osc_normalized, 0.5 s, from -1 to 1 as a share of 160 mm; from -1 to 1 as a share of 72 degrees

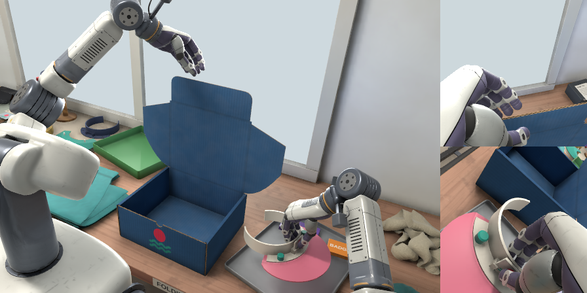R 503 -322 116, 0 0 -100, -2 100 0, 7, tips 16 34 124, 21 58 126, 4 53 125, -13 51 122, -28 53 109. L 610 38 470, 7 -60 -80, -100 -6 -3, 23, tips 15 -28 124, 21 -66 125, 4 -66 125, -12 -66 122, -27 -68 109. Camera -184 -413 739, 80 37 -48, 45 -89 6

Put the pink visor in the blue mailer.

[-0.094, 0.612, 0.367, -0.001, -0.002, 0.059, 1.00, 0.000, 0.011, -0.007, 0.000, 0.000, 0.000, 0.000, 0.000, 0.000, 0.000, 0.000, 0.000, 0.000, 0.000, 0.000, 0.000, 0.000, 0.000, 0.000, 0.000, 0.000, 0.51, 0.000, 0.000, 0.000, 0.000, 0.000, 0.000, 0.000, 0.000, 0.000, 0.000, 0.000, 0.000, 0.000, 0.000, 0.000]
